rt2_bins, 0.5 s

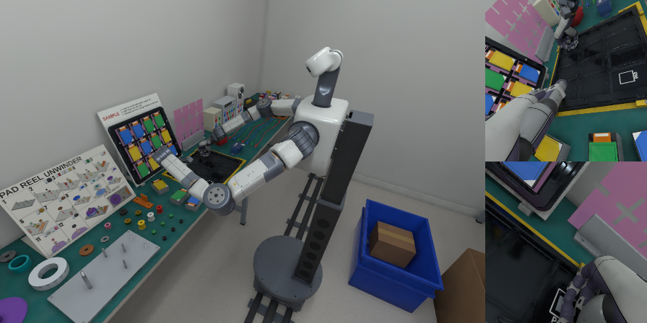R 722 -111 -3, 2 0 -100, 100 2 2, 0, tips 18 41 104, 19 54 106, 7 44 71, -10 40 63, -21 39 57. L 594 307 130, 0 0 -100, -50 86 0, 28, tips 55 -104 74, 26 -140 101, 4 -154 102, -18 -145 97, -40 -122 87. Base. Camera -67 985 854, 35 -76 -55, -89 -45 6

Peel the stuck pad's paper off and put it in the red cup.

0 127 113 129 129 127 128 241 128 123 129 127 133 129 128 128 130 128 128 129 128 128 129 128 128 128 128 128 128 181 128 128 128 128 128 128 128 128 128 128 128 128 128 128 128 128 128 128
